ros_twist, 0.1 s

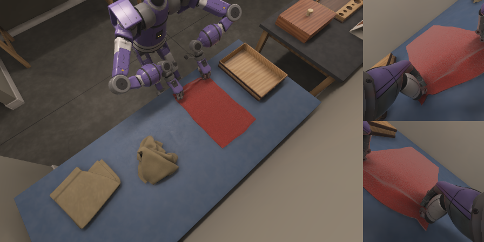R 372 -119 15, 4 0 -100, 100 0 4, 4, tips 17 44 119, 20 61 123, 4 64 123, -13 65 122. L 373 96 17, 0 0 -100, -100 0 0, 0, tips 15 -46 121, 17 -60 125, 3 -55 123, -12 -53 122. Base. Camera 884 -484 1059, -31 23 -92, 64 77 -3

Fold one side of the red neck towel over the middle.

right_twist: {linear: {x: 0.000, y: 0.000, z: 0.000}, angular: {x: 0.00, y: 0.00, z: 0.00}}
right_gripper: {position: 0.006}
right_thumb: {thumb_x: -0.001, thumb_y: -0.014, thumb_z: 0.005}
right_index: {index_x: 0.000, index_y: 0.000, index_z: 0.000}
right_middle: {middle_x: 0.000, middle_y: 0.000, middle_z: 0.000}
right_ring: {ring_x: 0.000, ring_y: 0.000, ring_z: 0.000}
left_twist: {linear: {x: 0.000, y: 0.000, z: 0.000}, angular: {x: 0.00, y: 0.00, z: 0.00}}
left_gripper: {position: 0.000}
left_thumb: {thumb_x: 0.000, thumb_y: 0.000, thumb_z: 0.000}
left_index: {index_x: 0.000, index_y: 0.000, index_z: 0.000}
left_middle: {middle_x: 0.000, middle_y: 0.000, middle_z: 0.000}
left_ring: {ring_x: 0.000, ring_y: 0.000, ring_z: 0.000}
cmd_vel: {linear: {x: 0.000, y: 0.000}, angular: {z: 0.00}}
